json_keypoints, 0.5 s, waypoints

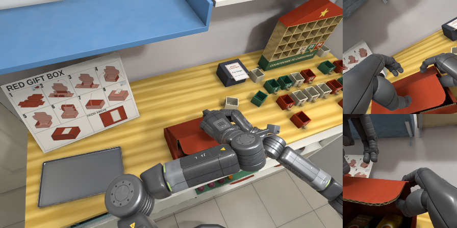R 533 -135 117, 55 67 -49, 74 -11 67, 3, tips 11 41 122, 23 58 123, 8 58 129, -10 43 56, -22 42 51. L 472 -79 197, 28 -11 -95, -96 -8 -27, 54, tips 15 -12 124, 24 -81 125, 6 -81 125, -10 -41 66, -22 -39 59. Base. Camera 207 198 795, 51 -23 -83, -38 -93 2
{"right": {"points": [467.1, -215.8, 175.9, 524.6, -133.7, 109.1, 541.4, -136.2, 124.2], "thumb": [11.2, 40.6, 122.0], "index": [22.8, 58.1, 122.9], "middle": [8.4, 58.4, 128.7], "ring": [-10.1, 43.0, 56.3], "little": [-22.0, 41.7, 51.2]}, "left": {"points": [438.2, -65.7, 311.8, 436.6, -81.8, 187.2, 507.7, -75.6, 207.6], "thumb": [14.9, -12.2, 124.5], "index": [23.7, -81.3, 125.4], "middle": [6.5, -81.4, 125.2], "ring": [-10.4, -40.5, 65.6], "little": [-21.7, -38.7, 59.3]}, "base": [0.0, 0.0, 0.000]}

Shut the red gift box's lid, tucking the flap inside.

{"right": {"points": [468.0, -216.2, 172.3, 525.8, -134.6, 105.2, 540.7, -136.8, 118.4], "thumb": [11.2, 54.6, 116.0], "index": [22.6, 57.7, 123.5], "middle": [6.1, 44.2, 123.0], "ring": [-10.2, 42.8, 56.4], "little": [-21.9, 41.9, 51.5]}, "left": {"points": [462.6, -64.8, 274.6, 448.3, -82.0, 151.0, 521.4, -75.6, 164.1], "thumb": [15.2, -11.8, 124.5], "index": [23.7, -81.9, 125.4], "middle": [6.7, -80.8, 125.0], "ring": [-10.5, -40.6, 65.9], "little": [-21.4, -38.6, 59.2]}}
